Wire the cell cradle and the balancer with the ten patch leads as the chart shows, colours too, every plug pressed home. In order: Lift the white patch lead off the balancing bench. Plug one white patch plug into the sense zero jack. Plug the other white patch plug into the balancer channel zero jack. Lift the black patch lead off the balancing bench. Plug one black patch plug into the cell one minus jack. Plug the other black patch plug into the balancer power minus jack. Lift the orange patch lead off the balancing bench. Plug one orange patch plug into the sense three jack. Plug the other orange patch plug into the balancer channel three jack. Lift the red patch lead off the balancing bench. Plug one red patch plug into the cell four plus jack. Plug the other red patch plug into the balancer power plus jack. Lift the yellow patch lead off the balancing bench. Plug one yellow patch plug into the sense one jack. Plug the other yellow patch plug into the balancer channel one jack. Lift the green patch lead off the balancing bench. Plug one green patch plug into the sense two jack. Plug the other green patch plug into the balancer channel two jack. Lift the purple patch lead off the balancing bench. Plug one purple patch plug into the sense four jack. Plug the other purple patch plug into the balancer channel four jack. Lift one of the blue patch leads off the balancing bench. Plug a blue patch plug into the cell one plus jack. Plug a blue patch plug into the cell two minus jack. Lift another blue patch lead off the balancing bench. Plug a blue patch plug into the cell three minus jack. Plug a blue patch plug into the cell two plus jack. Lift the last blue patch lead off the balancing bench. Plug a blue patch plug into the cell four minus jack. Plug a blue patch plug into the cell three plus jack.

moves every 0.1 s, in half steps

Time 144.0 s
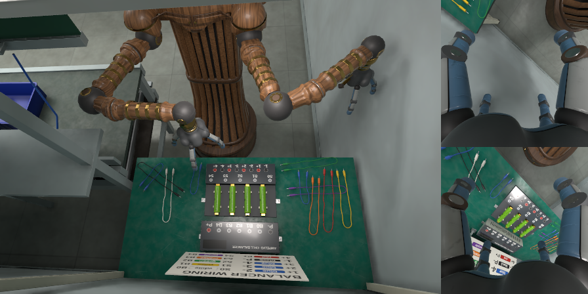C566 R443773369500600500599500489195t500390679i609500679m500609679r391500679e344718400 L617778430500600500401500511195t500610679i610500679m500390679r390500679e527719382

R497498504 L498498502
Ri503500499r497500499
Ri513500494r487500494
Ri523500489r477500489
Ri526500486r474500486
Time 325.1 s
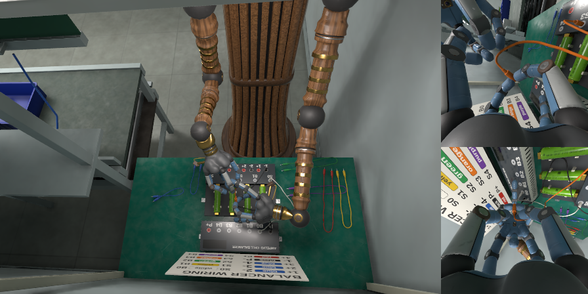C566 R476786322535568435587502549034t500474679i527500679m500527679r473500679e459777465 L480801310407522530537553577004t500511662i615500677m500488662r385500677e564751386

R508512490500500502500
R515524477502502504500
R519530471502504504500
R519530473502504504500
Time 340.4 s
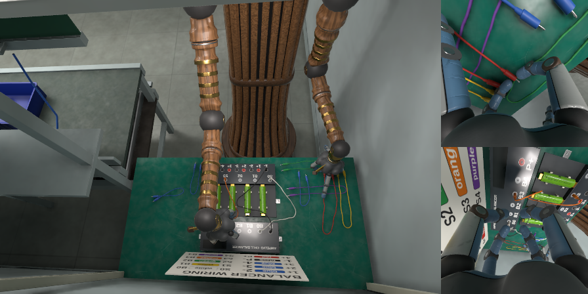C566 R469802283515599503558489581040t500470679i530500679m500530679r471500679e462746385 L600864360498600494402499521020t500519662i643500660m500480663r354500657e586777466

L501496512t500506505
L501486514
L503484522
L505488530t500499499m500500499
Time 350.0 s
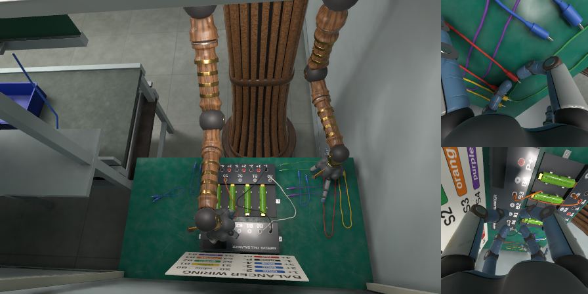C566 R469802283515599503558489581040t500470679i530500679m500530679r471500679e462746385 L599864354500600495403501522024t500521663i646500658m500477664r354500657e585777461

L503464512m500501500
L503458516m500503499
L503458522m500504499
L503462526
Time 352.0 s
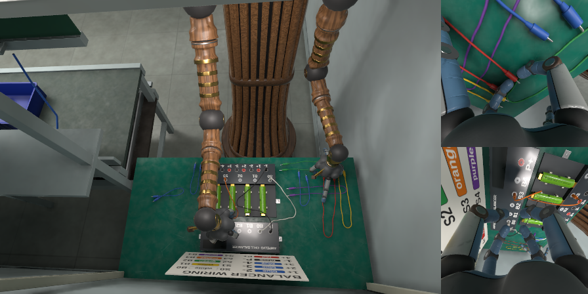C566 R469802283515599503558489581040t500470679i530500679m500530679r471500679e462746385 L599865355500600494402501519017t500520663i646500658m501483661r354500657e585777461

hold
Lm499494504
Lm499493504
Lt500500501m499492505
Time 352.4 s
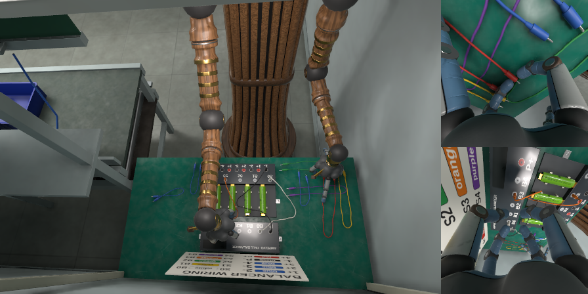C566 R469802283515599503558489581040t500470679i530500679m500530679r471500679e462746385 L599865355500600494402501519018t500520662i646500658m500483661r354500657e585777462

Lt500496501m499501503
Lt500495500m500502502
Lt500495500m500503501
Lt500496500m500505500
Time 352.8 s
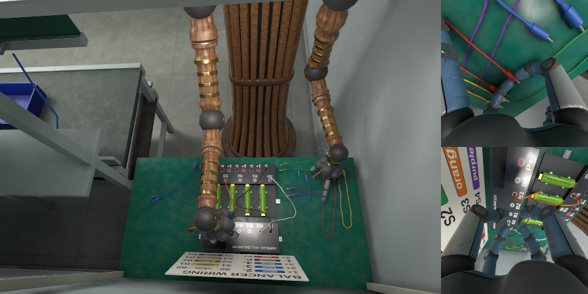C566 R469802283515599503558489581040t500470679i530500679m500530679r471500679e462746385 L599865355500600494402501519011t500515662i646500658m500485662r354500657e585777461

Lt500496501
Lt500501500m499500500
Lt500497497i498500501m500506495r502500502
Lt500492493i495500505m500513489r504500504
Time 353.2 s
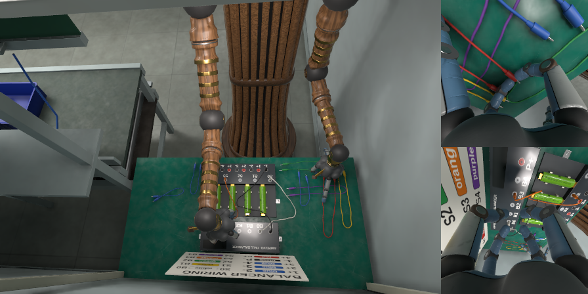C566 R469802283515599503558489581040t500470679i530500679m500530679r471500679e462746385 L599865355499600494402500519008t500514662i645500658m500486662r355500658e585777461

Lt500489491i493500506m500517486r508500506
Lt500490493i492500506m500516488r508500506
L502496502t500490493i492500506r508500506
L502490502i492500506r508500505
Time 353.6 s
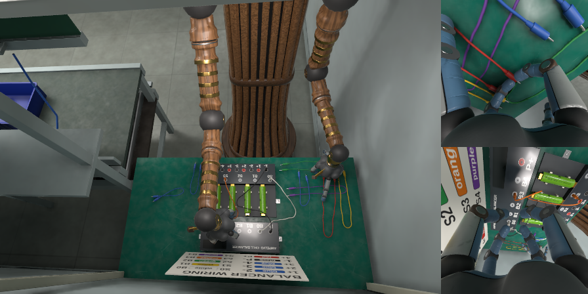C566 R469802283515599503558489581040t500470679i530500679m500530679r471500679e462746385 L599865355499600495402500519005t500513661i637500665m500488660r363500664e585777461

L500484502i492500505r508500505
L498482502i492500505m500516488r508500505
L498480502t500490492i492500505r507500504
L500476502i492500505r507500504
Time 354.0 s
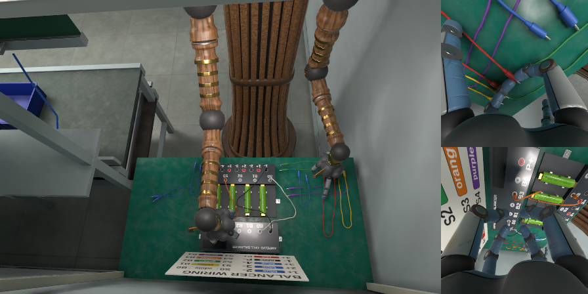C566 R469802283515599503558489581040t500470679i530500679m500530679r471500679e462746385 L599862355499600494402500519005t500513661i627500671m501488661r373500670e585777462

L500468502i492500504r506500504
L500462502
L500468500i496500502r506500503
L498486502i496500502r507500503
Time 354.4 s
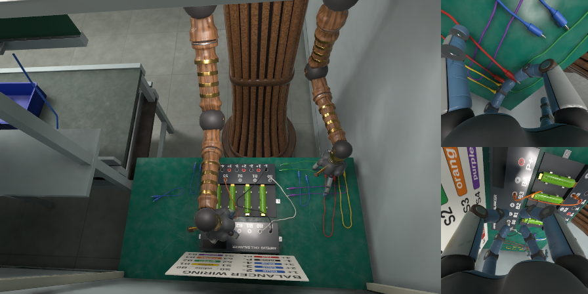C566 R469802283515599503558489581040t500470679i530500679m500530679r471500679e462746385 L599854355499600494402500519005t500513661i619500676m501488661r379500674e586777463

hold
hold
hold
L496480498496506502500
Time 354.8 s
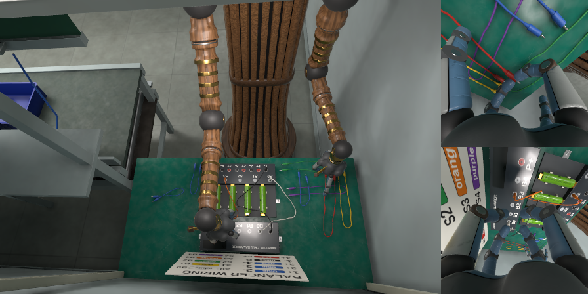C566 R469802283515599503558489581040t500470679i530500679m500530679r471500679e462746385 L599854355499600494402500519005t500513661i616500677m501488661r384500676e586777463

R502498506t500497500i503500500m500503500r497500500 L492460492492514504500
R509500520500506498500t500491500i508500500m500508500r491500500 L489442486488524505500
R520502535498514494500t500490500i510500500m500510500r490500500 L485430481486530507500
R530506553496522492500 L481424477482530507500
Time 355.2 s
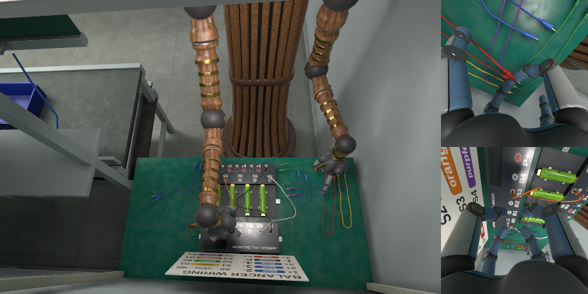C566 R472803286517599501562488578053t500463679i536500679m500536678r464500679e463750389 L597842352494599487407499536005t500513661i616500677m501488661r384500676e586777465

R539506564496528490500i504500500 L479424473480530507500
R543508572497530488500 L475428471478528509500
R543508574497532486500 L472432465476526509500
R543508574497532486500 L472434463474526507500
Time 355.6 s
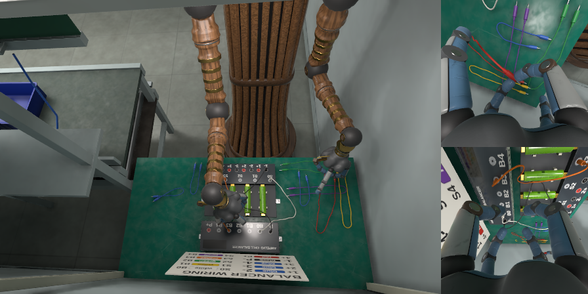C566 R482804301524597493577485562060t500460679i540500679m500540679r460500679e467763407 L591826344484595473417501555005t500513661i616500677m501488661r384500676e586777465

R545510572497532488500 L470434463474526507500
R545510574497532488500 L470434463472526507500
R545508574497530486500 L470434461472524505500
R543508574495530486500 L470434463472522505500
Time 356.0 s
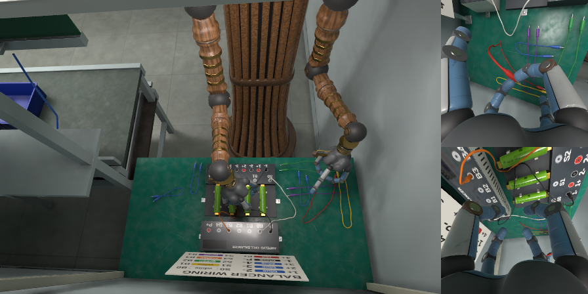C566 R492806317530594483589479542061t500460679i540500679m500540679r460500679e467772428 L584811335473587459429511570005t500513661i616500677m501488661r384500676e586777464

R543510574495532486500 L470434463470524503500
R545510574497532486500 L470436465470522503500
R545508574497530486500 L468434463470520503500
R543508572495528488500 L470434463468520501500
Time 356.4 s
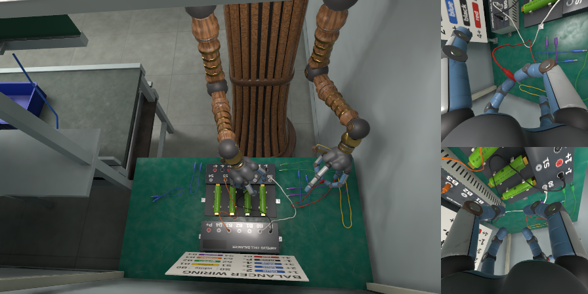C566 R502808333533590472594472519061t500460679i540500679m500540679r460500679e464776450 L577796326462575446441526577005t500513661i616500677m501488661r384500676e586777461

R541508568495528488500 L470434463466520500500
R535506556498524490500 L470434463466520500500
R526504541498516492500 L470434463468518499500
R513502521498508496500 L470436463468516499500
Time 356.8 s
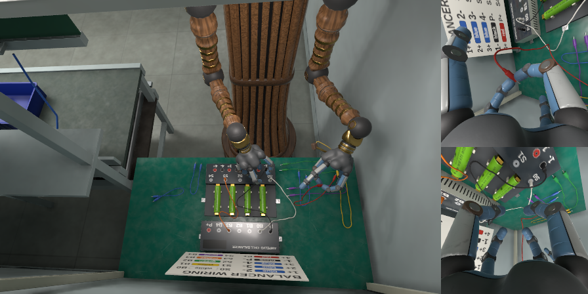C566 R510809344533587463594466503061t500460679i540500679m500540679r460500679e459777466 L570781317454561435454545576005t500513661i616500677m501488661r384500676e585777457

R502500508500502498500 L470436463466516498500
L472436467464514498500
L475434471464512498500
L479434477464512496500
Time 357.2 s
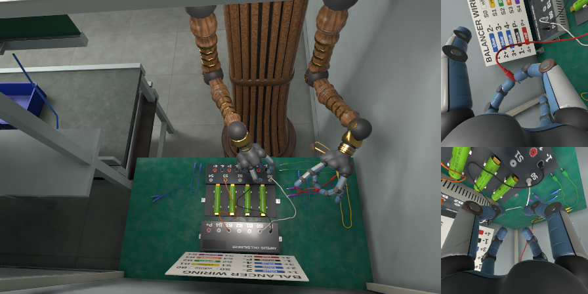C566 R511809345533587463594465502061t500460679i540500679m500540679r460500679e459777467 L564766308447544427463565566005t500513661i616500677m501488661r384500676e585777454

L483434483464512496500
L487436487464510496500
L489436488464508496500
L490434490464508494500
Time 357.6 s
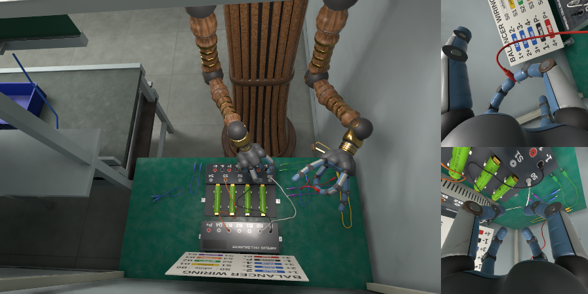C566 R511809345533587463594465502061t500460679i540500679m500540679r460500679e459777467 L560751304442525422471583548005t500513661i616500677m501488661r384500676e584777452

L492430490464506492500
L492424492465506490500
L492420494465506488500
L494420496467504483500
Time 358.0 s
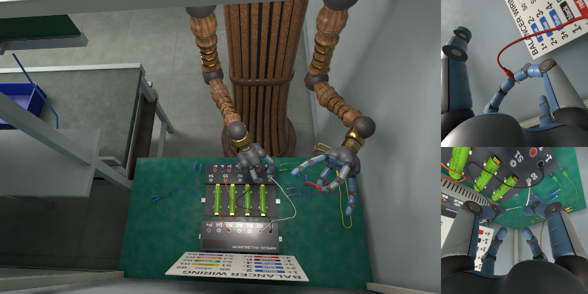C566 R511809345533587463594465502061t500460679i540500679m500540679r460500679e459777467 L558734302440509421481595525005t500513661i616500677m501488661r384500676e584777448

L496422496469502483500
L496434498475502487500
L496450500481502489500
L496472502
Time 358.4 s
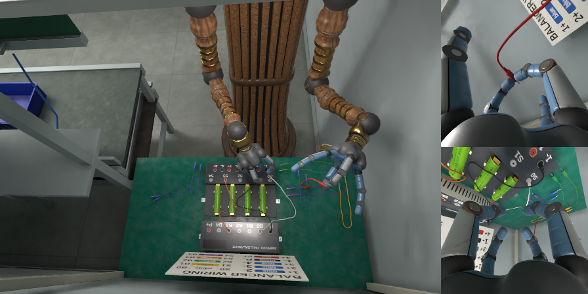C566 R511809345533587463594465502061t500460679i540500679m500540679r460500679e459777467 L558719301439501421493600507005t500513661i616500677m501488661r384500676e583776442

L498492502
hold
Lm498516487
hold
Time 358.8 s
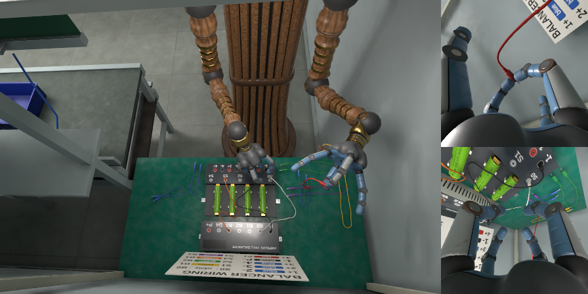C566 R511809345533587463594465502061t500460679i540500679m500540679r460500679e459777467 L558718301439500421493600506005t500513661i616500677m501488661r384500676e583776441

hold
R498500502
L498498504
R498500502
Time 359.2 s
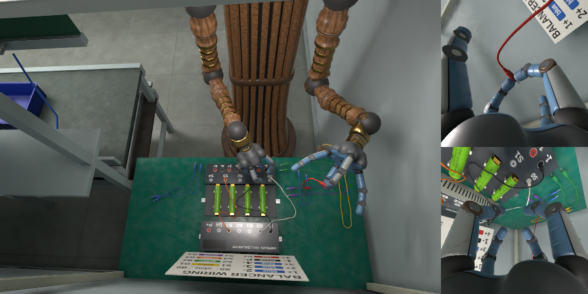C566 R511809345533587463594465502061t500460679i540500679m500540679r460500679e459777467 L558718301439500421493600506005t500513661i616500677m501489661r384500676e583776441

hold
hold
hold
hold
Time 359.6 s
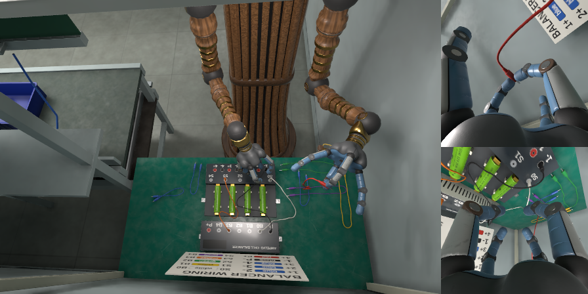C566 R511809345533587463594465502061t500460679i540500679m500540679r460500679e459777467 L558718301439500421493600506005t500513661i616500677m501489661r384500676e583776441

hold
L515496519
L532492539
L546488552
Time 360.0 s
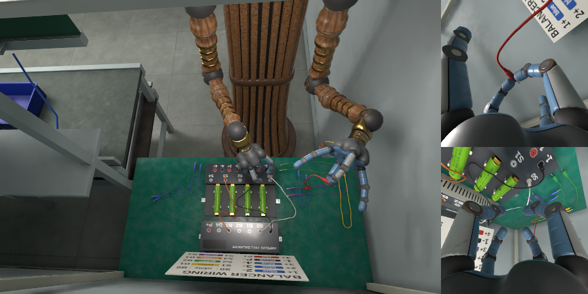C566 R511809345533587463594465502061t500460679i540500679m500540679r460500679e459777467 L561718305439500421493600506005t500513661i616500677m501489661r384500676e584776444

L555488560
L557488562498500500500
L559486561
L557488561
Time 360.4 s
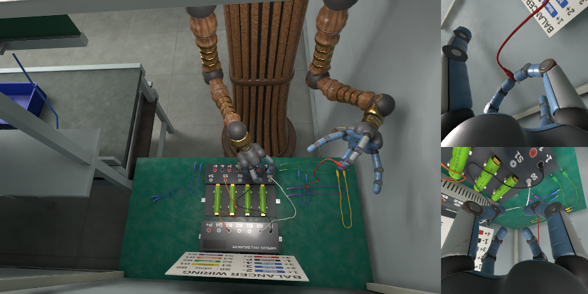C566 R511809345533587463594465502061t500460679i540500679m500540679r460500679e459777467 L574715318439500420493600505005t500513661i616500677m501489661r384500676e586777452

L555488562
L555486560
R502498502 L550486554
R518502507 L534480539
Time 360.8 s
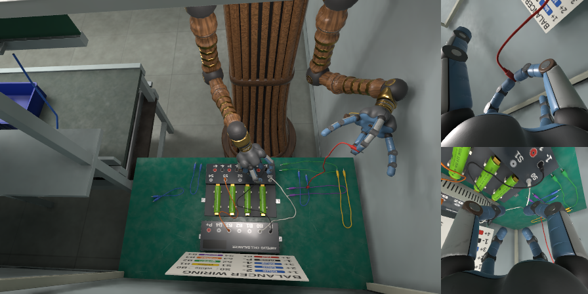C566 R511809345533587463594465502061t500460679i540500679m500540679r460500679e459777467 L586713330439500420493600506005t500513661i616500677m501489661r384500676e587777456

R539506512 L517472521
R561508517 L506466510
R579510520 L502464504
R587510524 L500456502
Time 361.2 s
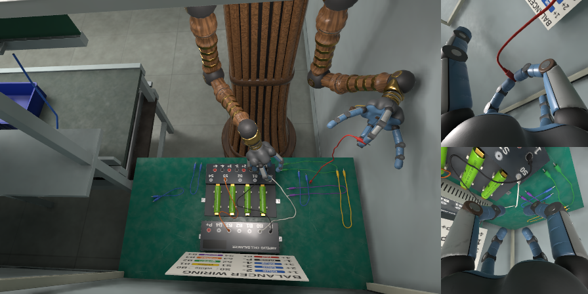C566 R524811348533587463594465502061t500460679i540500679m500540679r460500679e460777466 L589706333439500421493600505005t500513661i616500677m501488661r384500676e587777451

R589512526 L498446502
R589512524 L496428502
R589510524 L496412502e507482390
R585510524 L498406502
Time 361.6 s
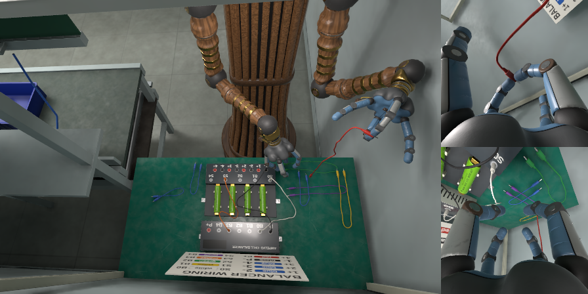C566 R545814353533587463594465502061t500460679i540500679m500540679r460500679e463777462 L589691333439500421493600505005t500513661i616500677m501489661r384500676e589775433

R581510522 L496408502
R567508519 L498422502
R547504516 L498440504
R523502511 L496466506
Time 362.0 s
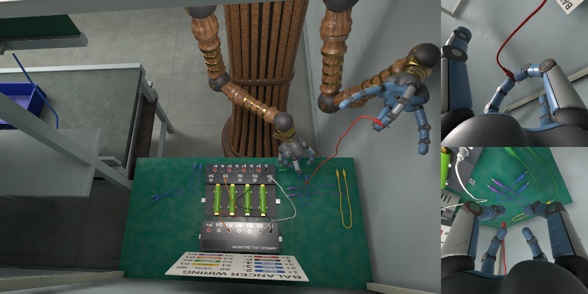C566 R560817356533587463594465502061t500460679i540500679m500540679r460500679e467777457 L590674332439500421493600506005t500513661i616500677m501489661r384500676e592767411

hold
hold
hold
hold
